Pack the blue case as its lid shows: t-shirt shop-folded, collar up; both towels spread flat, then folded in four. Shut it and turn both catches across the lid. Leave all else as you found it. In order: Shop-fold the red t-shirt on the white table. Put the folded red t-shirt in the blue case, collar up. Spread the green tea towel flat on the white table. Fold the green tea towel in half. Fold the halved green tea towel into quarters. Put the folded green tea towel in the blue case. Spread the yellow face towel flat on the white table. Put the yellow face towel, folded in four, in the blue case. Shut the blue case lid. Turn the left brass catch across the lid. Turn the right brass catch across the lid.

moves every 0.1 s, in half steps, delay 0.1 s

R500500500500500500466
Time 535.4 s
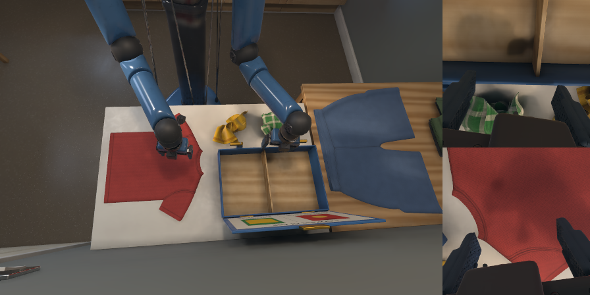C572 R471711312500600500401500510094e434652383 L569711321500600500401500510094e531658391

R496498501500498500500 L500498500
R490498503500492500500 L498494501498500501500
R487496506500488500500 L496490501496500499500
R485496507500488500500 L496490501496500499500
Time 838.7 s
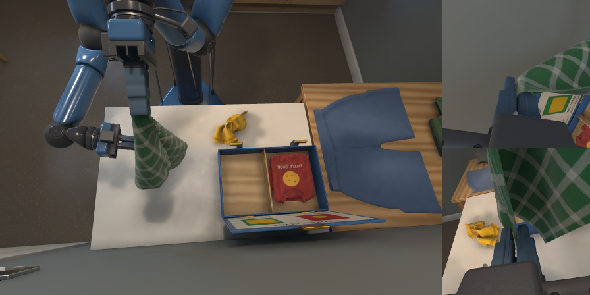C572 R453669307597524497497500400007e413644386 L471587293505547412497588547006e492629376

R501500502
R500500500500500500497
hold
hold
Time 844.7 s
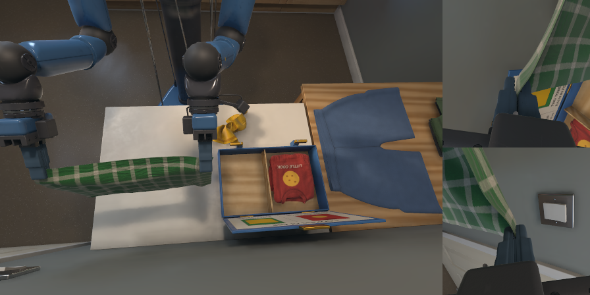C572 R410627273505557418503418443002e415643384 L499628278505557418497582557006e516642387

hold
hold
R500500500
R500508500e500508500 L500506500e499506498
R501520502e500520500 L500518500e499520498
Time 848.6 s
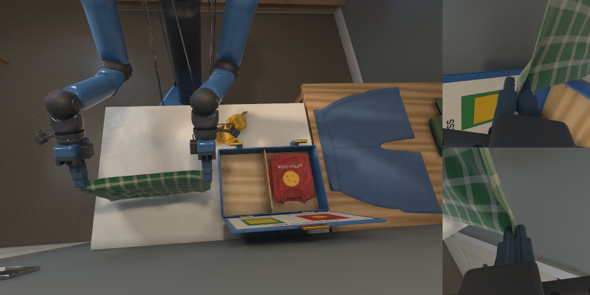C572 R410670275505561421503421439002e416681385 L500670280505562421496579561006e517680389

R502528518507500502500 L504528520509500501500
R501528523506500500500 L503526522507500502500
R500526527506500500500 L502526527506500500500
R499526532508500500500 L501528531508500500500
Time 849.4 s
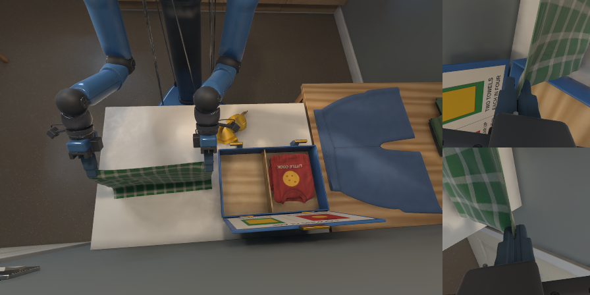C572 R410683286504570429504429430002e417684395 L502683292505570429496571570006e520683398

R500534540509500501500 L500534540509500501500
R499536538511500501500 L499536538511500501500
R499538538511500501500 L499538538511500501500
R499540538513500500500 L499538538511500501500
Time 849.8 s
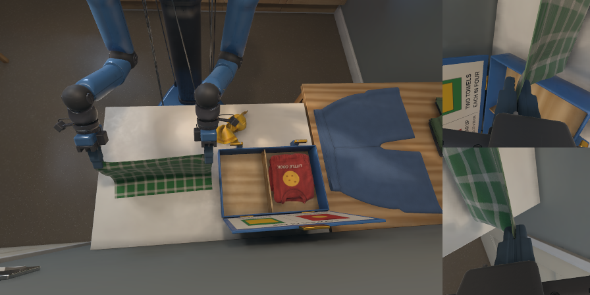C572 R410690295503575434504434425002e418685403 L501690301504575434495566575006e522685405

R499540538513500500500 L499538538513500500500
R498538540513500500500 L497540539513500500500
R498540540511500501500 L497540539511500501500
R497540539511500501500 L498540540511500501500
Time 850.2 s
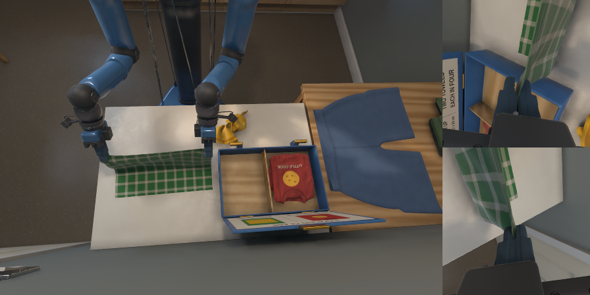C572 R410699304503581441505441419002e419686410 L501699309504581441495559581006e524686411

R497540539513500500500 L500538540513500500500
R497538539513500500500 L499540538513500500500
R499538536513500500500 L497540537513500500500
R499540536513500502500 L497538537513500500500
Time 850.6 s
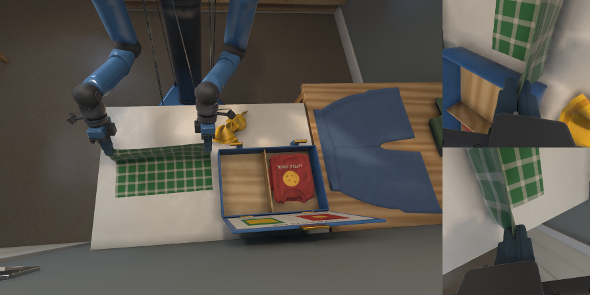C572 R410708312503585448505448415002e420686416 L501708317503586448495552585006e526686417

R497538537511500503500 L497536537511500501500
R499536536511500501500 L499536536511500501500
R499534536511500501500 L498534534511500501500
R498532534511500501500 L498532534511500501500
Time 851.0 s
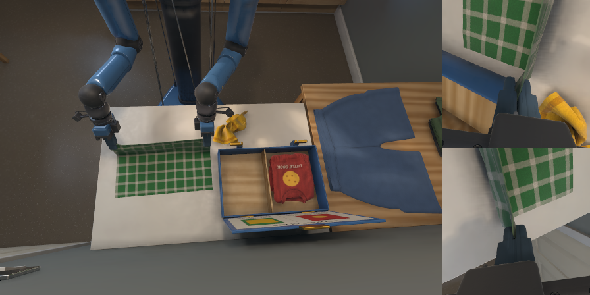C572 R409716320502590456505456410002e421686422 L500716325503590456495544590006e528686422

R497530532511500501500 L497532532511500501500
R497528532510500499500 L497530532509500501500
R499526532508500500500 L499526530509500501500
R499524530509500501500 L499522530509500501500
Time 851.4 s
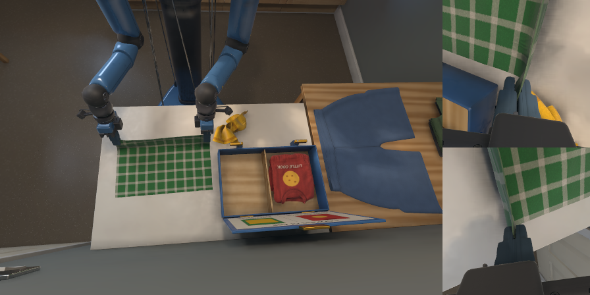C572 R409723327502593463505463407002e422685426 L500723333502593463494537593006e530686426

R498522528509500501500 L499520530506500500500
R498518526506500500500 L498518526506500500500
R497516524506500500500 L499518523506500500500
R498516521506500500500 L499516523506500500500
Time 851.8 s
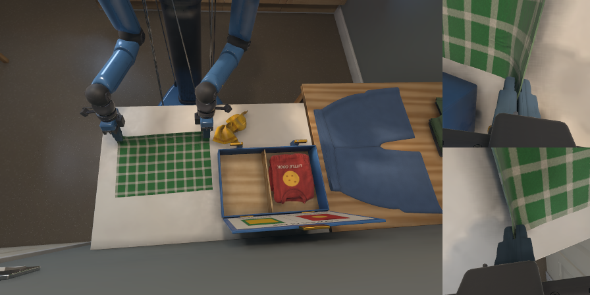C572 R408728333502595468505468405002e423685430 L499728339502595468494532595006e531685429

R500514521506500500500 L498514521506500500500
R499512517504500501500 L499512517504500501500
R498508515 L500508513503500501500
R499504509503500501500 L500504506
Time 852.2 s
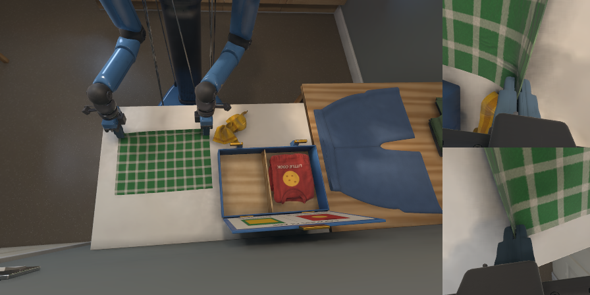C572 R408731338502596472505472404002e423684432 L499731343502596472494528596006e533685431

hold
hold
L500500500
hold
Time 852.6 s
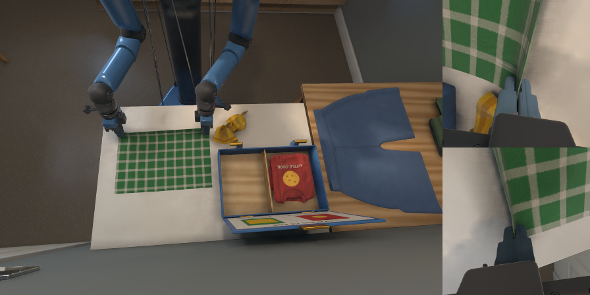C572 R408732339501596473506473404002e423684433 L499732344502596472494528596006e533685431

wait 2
R501494497 L501494497
R500488494 L500486494
R500484492 L500482492502500499500
R501480489 L500482492
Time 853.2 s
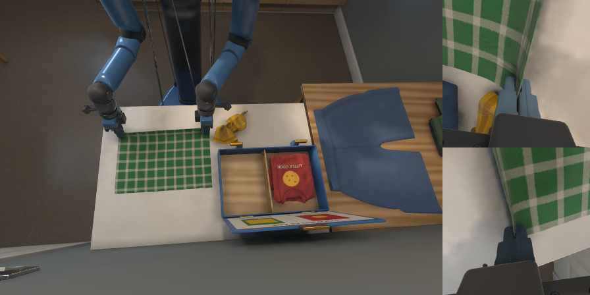C572 R408731338501596473506473404002e423684432 L499730344502596472494528596006e533685431

R500478487502500499500 L500478487
R500478485 L500476485
R501476483 L499476484
R500476481 L501476483502500499500
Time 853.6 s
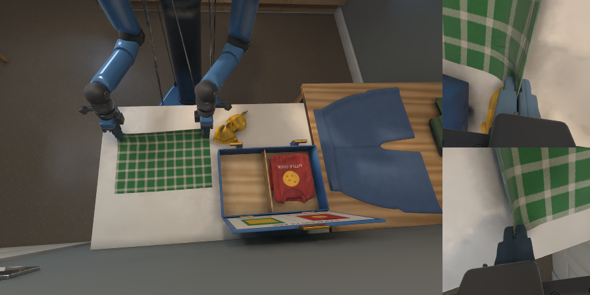C572 R408726336501596474506474404002e422685428 L499726341502596473494527596006e531686428

R500476479502500499500 L502476479
R501476477 L501478477503500501500
R502478472503500501500 L500478475
R501480470504500501500 L502478472503500501500
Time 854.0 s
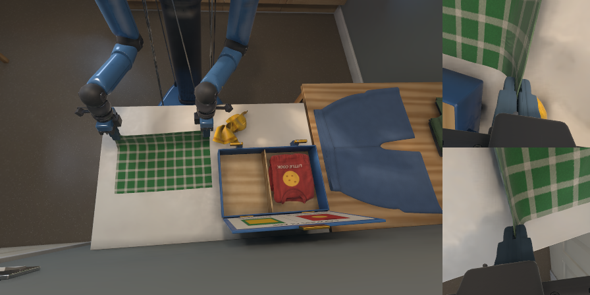C572 R408721331502597474505474404002e421686422 L499721337502597475494525597006e528686422

R503480468506500500500 L503480468504500501500
R501480464506500500500 L501480464506500500500
R502480460506500500500 L503480461506500498500
R501482458504500501500 L502482460506500498500
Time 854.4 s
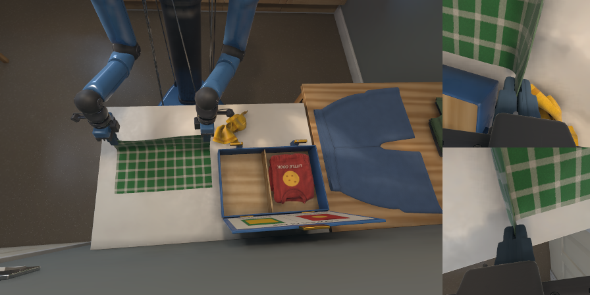C572 R409716324501598478506478403002e419686411 L500716330501597478494522597006e525686413

R503486455504500501500 L501486458504500501500
R503490455506500500500 L503488457505500503500
R501494458508500500500 L504494459509500501500
R501500458511500501500 L502500460510500499500
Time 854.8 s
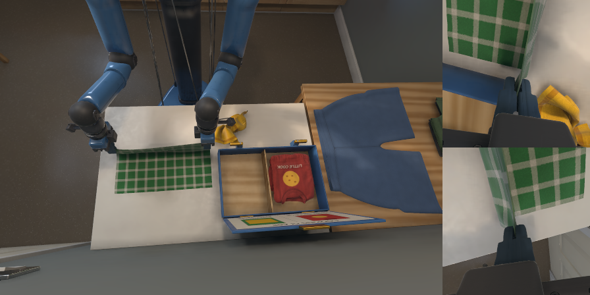C572 R409713314501598482506482402002e418685398 L500713320501598482494518598006e522684402

R501508458511500501500 L503508461511500501500
R501512458513500500500 L503512461513500500500
R502516460513500500500 L503516461513500500500
R502518460511500503500 L501518462511500501500
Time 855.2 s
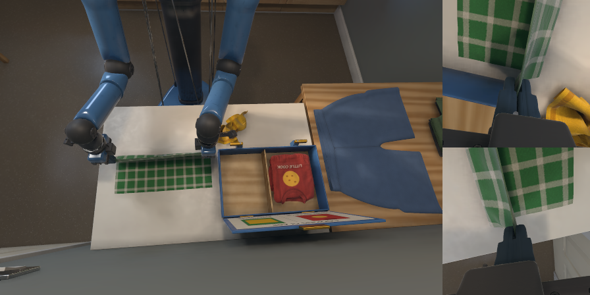C572 R410715305501600491506491401002e417681386 L501715312501600491494509599006e520681390

R501518464511500503500 L501520464511500501500
R502518466513500500500 L503518468513500500500
R503520468513500500500 L503518470513500502500
R502520472515500500500 L502520472513500502500
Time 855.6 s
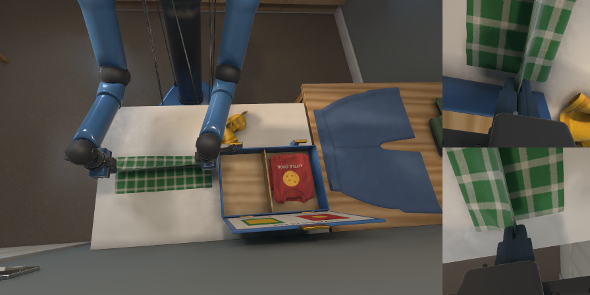C572 R410719296500600501506501400002e416677374 L501719304500600501494499600006e518676379

R500520475515500502500 L501520477515500502500
R501520477515500502500 L502520479515500500500
R502520480513500500500 L502520480513500500500
R500520481513500500500 L501520483513500500500
